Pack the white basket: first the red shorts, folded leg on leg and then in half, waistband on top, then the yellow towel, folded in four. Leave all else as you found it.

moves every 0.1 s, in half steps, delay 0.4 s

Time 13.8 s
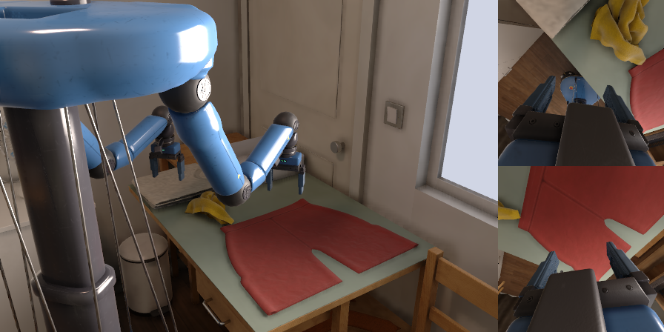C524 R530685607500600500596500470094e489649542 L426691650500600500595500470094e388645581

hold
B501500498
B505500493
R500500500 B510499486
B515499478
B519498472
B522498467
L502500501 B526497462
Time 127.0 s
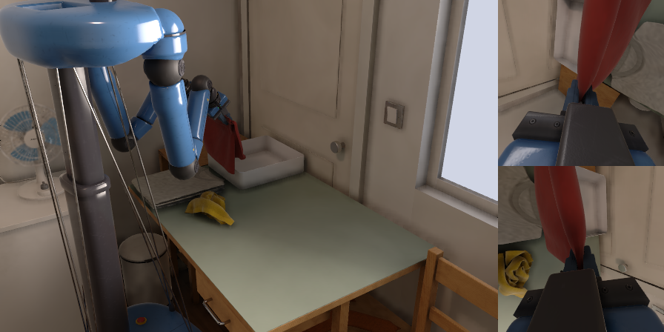C524 R479658710536577553564439546013e445666621 L453658747550579537436562454013e379667689

hold
hold
hold
hold
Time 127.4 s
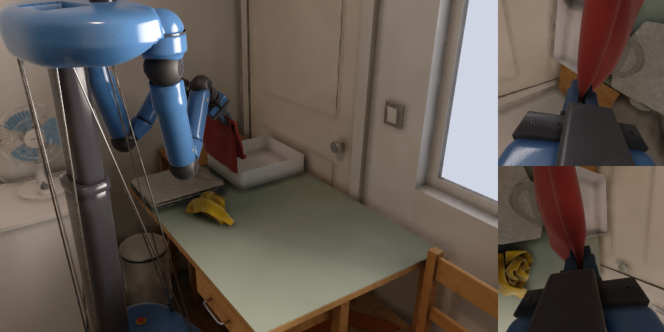C524 R479658710536577553564439546013e445666621 L453658747550579537436562454013e379667689

hold
hold
hold
hold
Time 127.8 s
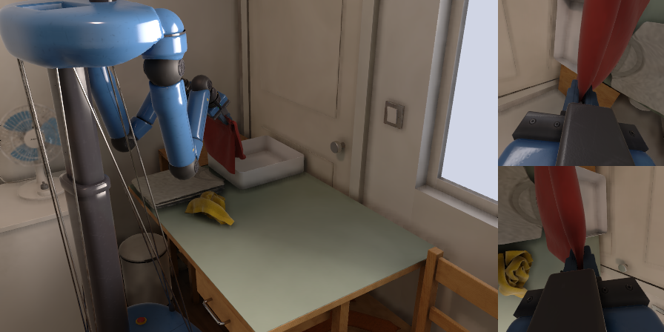C524 R479658710536577553564439546013e445666621 L453658747550579537436562454013e379667689

hold
hold
hold
hold
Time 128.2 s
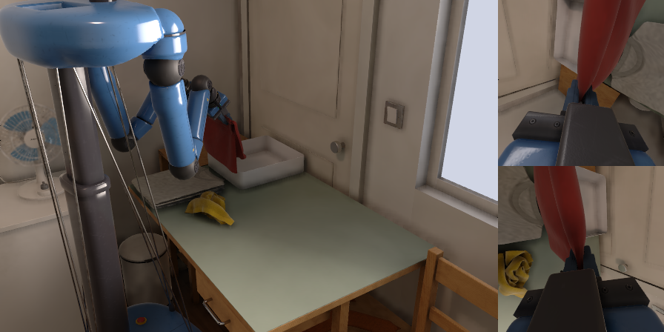C524 R479658710536577553564439546013e445666621 L453658747550579537436562454013e379667689

hold
hold
hold
hold
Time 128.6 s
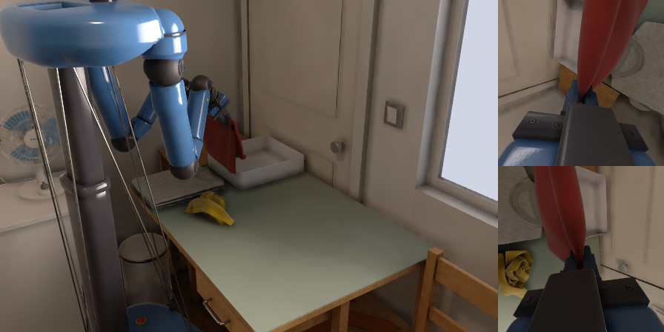C524 R479658710536577553564439546013e445666621 L453658747550579537436562454013e379667689

hold
hold
hold
hold
R507498508 L509498509
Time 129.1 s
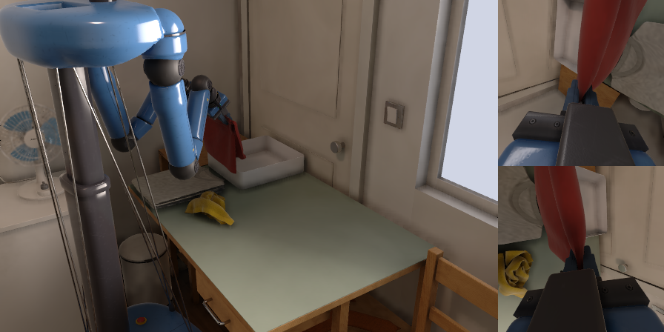C524 R479658710536577553564439546013e445666621 L453658747550579537436562454013e379667689

R517498515 L518498518
R525500521501502498500 L524500523501502498500
R526500524 L528500525
R527498527 L529498527
R531498528 L532496531
R532498531501502498500 L535498533501502498500
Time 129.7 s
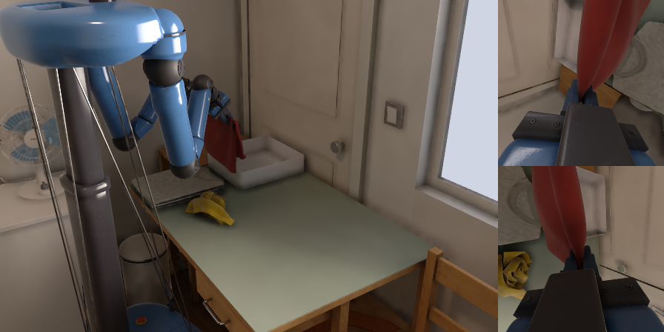C524 R481658712536577553564438546013e446666623 L455658749550579537436562454013e381667690

R535498533 L537498534
R539498535501502498500 L538498536501502498500
R540498537 L542498538
R540498537503502499500 L542498541501502498500
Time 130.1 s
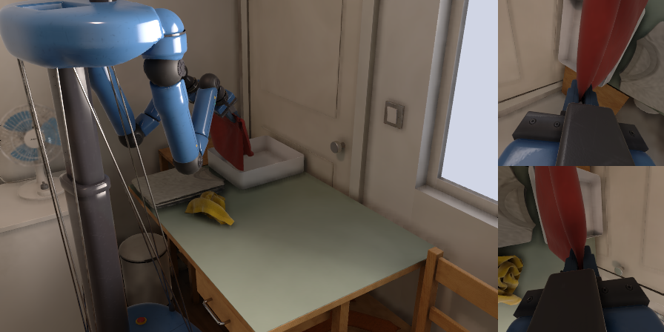C524 R488658718537577553564438546013e449664628 L462658755551578536436562455013e386665695

R542498538 L544498542502502496500
R541498540502502496500 L544498542
R542498541 L544498542503502499500
R542498541 L545496544503502499500
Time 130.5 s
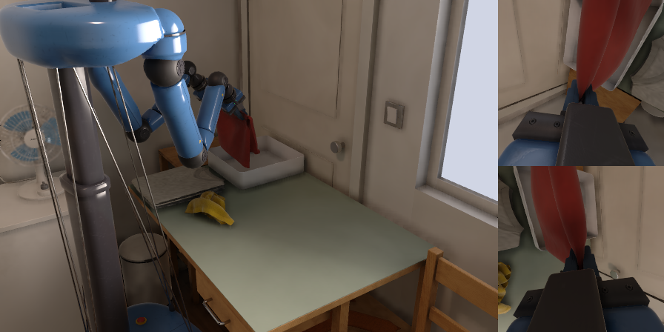C524 R496658726538576552564437544013e452661635 L470658763552578536436563456013e392662701

R542498541503502499500 L545496544
R543498539 L544498542502502496500
R542498538501502498500 L543498539
R540496537502502496500 L543498539
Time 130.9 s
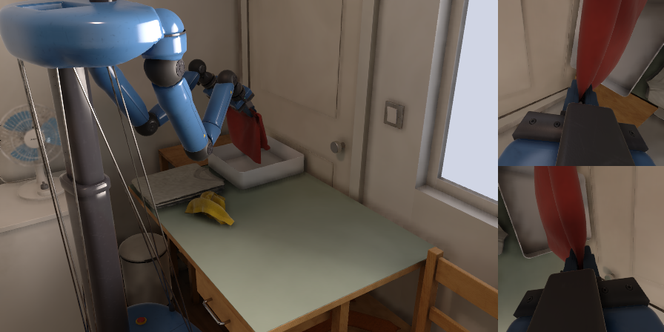C524 R506658735540575552564436543013e457657641 L481658772553577535436564458013e399657707

R540496537 L542496538501502498500
R538496536501502498500 L540496537
R535498533501502498500 L536496535501502498500
R532498531 L533498532
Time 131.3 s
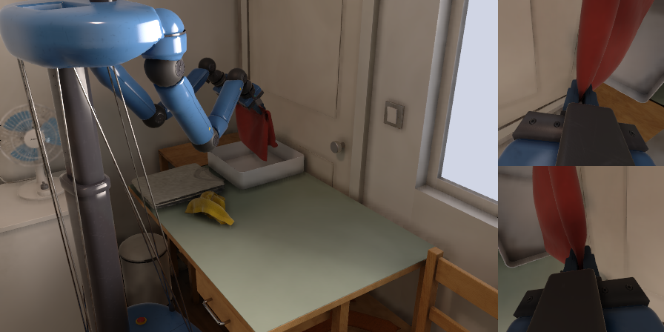C524 R515659744541575552564436541013e462652648 L491658782555576535436565459013e406651714

R531498528503502499500 L532498529502500496500
R528496525 L529496527
R524496523501500498500 L526496524501502498500
R521496521501500498500 L524496523
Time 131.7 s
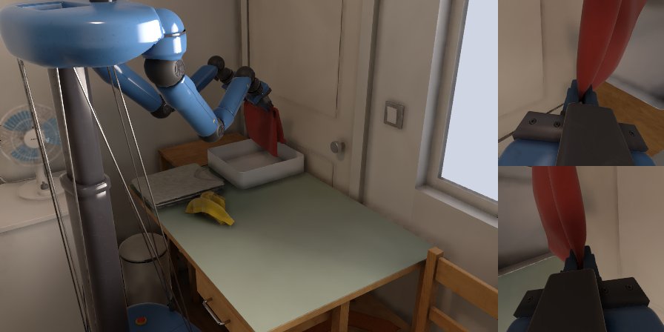C524 R524658752543574552564434540013e467645655 L500658791556576534436566461013e412643720

R518498518 L520498519
L511498510
R502498501501500498500
hold
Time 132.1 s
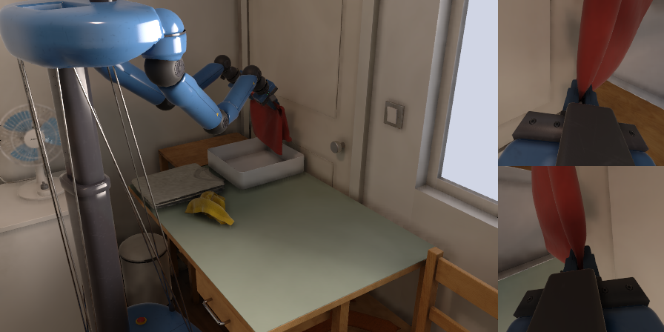C524 R531658758544573552564434539013e470639659 L507658797557575534436567461013e417636725

hold
hold
hold
hold
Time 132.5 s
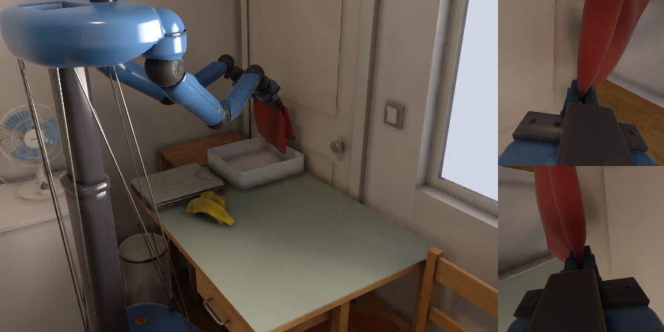C524 R533658761544573553564433538013e472637661 L510658800557575534436567462013e419632727

hold
hold
hold
hold
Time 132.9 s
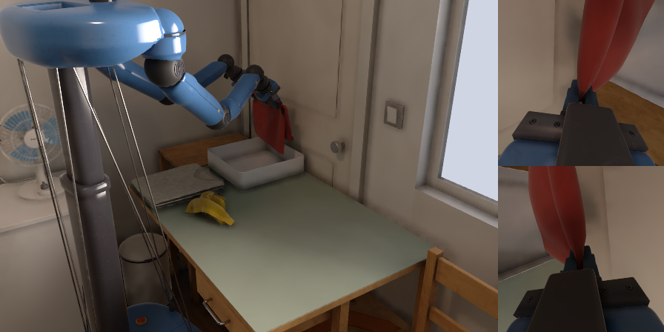C524 R533658761544572553564433538013e472637661 L510658799557575534436567462013e419633727

R498504499e500508500 L498504499e498508499
R498518499e500520500 L498518499e498522499
R498532499e500534500 L500532500e498536499
R500544500e500542500 L500544500e498542499
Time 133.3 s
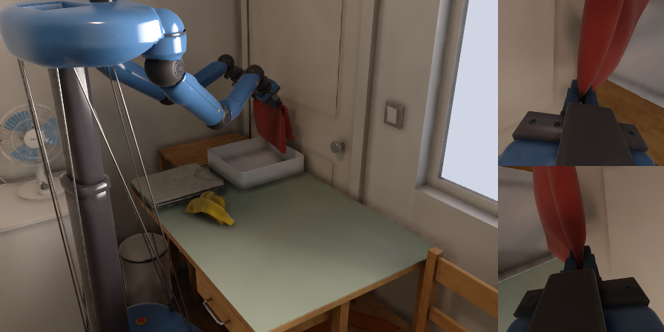C524 R533658761544572553564433538013e472637661 L510658800557575534436567462013e419633727

R500550500e499544497 L500550500e498544499
R501546498e499542497 L500546500e498544499
R499540497e500542500 L498538499e498542499
R499536497e500540500 L496534498e498542499
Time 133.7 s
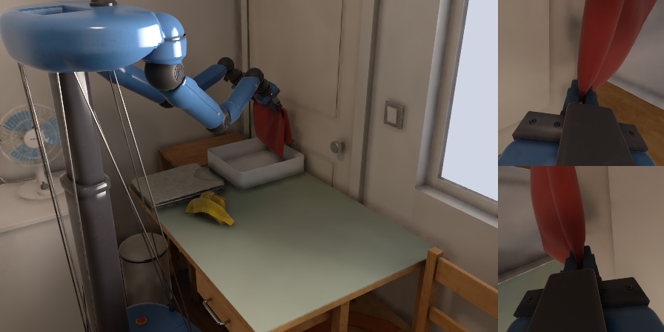C524 R533663761544572553564433538013e472641661 L510663799557575534436567462013e419637726

R498536499e500540500 L498536499e498542499
R498536499e500542500 L500538500e500542500
R498540499e500542500 L500540500e500544500
R500538500e500542500 L498538499e498542499
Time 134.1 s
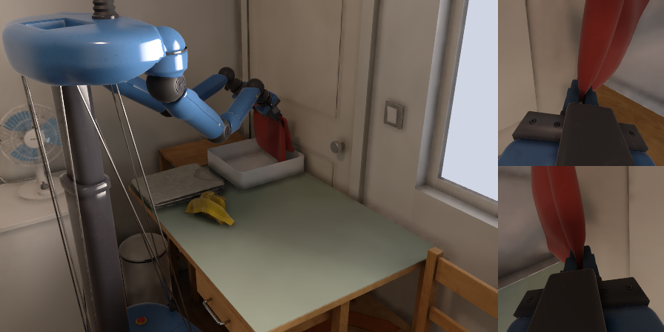C524 R533673761544573553564433538013e472651661 L510673800557575534436567462013e419646726

R501532498e502540501 L498532499e500540500
R499516497e501530503 L498516499e502530501
hold
hold
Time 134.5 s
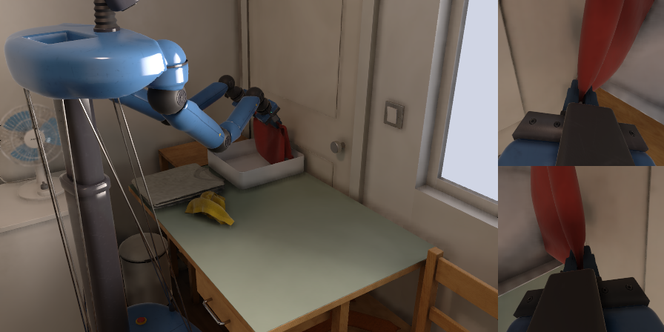C524 R533682761544572553564433538013e472660661 L510682800557575534436567462013e419655726

hold
hold
hold
L500500500
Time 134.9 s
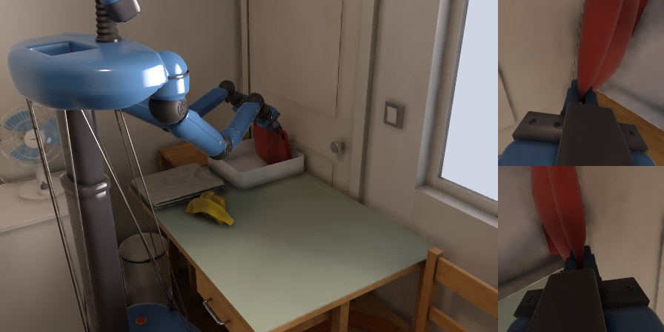C524 R533687761544573553564433538013e472666661 L510687800557575534436567462013e419662727

hold
hold
hold
hold
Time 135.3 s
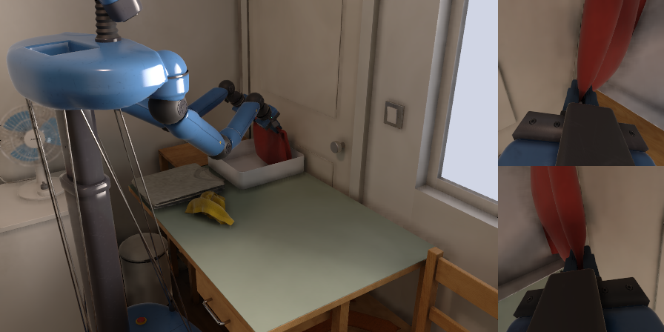C524 R533687761544572553564433538013e472666661 L510687800557575534436567462013e419661727

hold
hold
hold
hold
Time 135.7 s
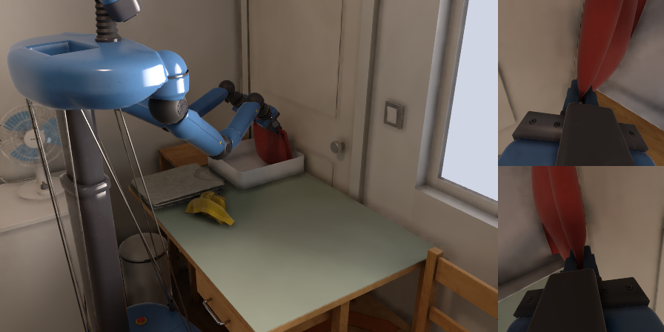C524 R533687761544572553564433538013e472666661 L510687800557575534436567462013e419661727

hold
hold
hold
hold
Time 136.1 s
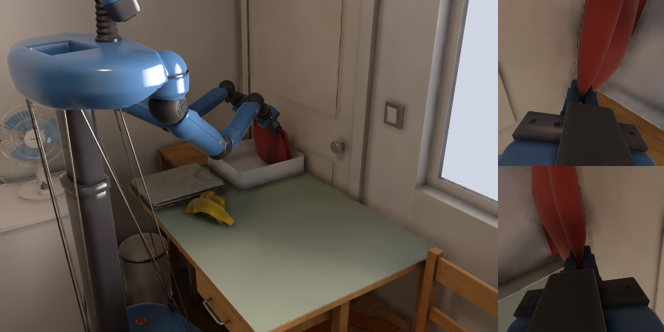C524 R533687761544572553564433538013e472666661 L510687800557575534436567462013e419661727

hold
hold
R491502496 L491502496501500498500
R485508490 L483508489
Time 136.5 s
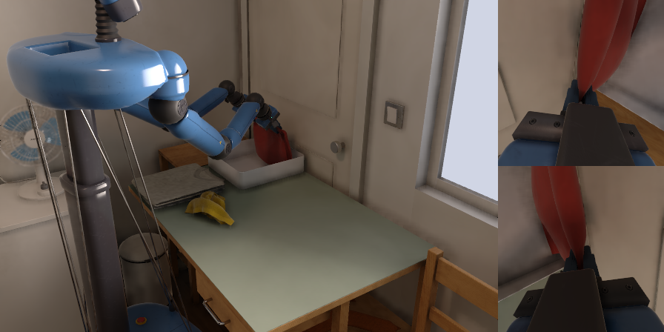C524 R533687761544572553564433538013e472666661 L510687800557575534436567462013e419661727

R479510488 L479512488
R478512487 L478510489
R476514486 L477514489
R476518486 L476518486
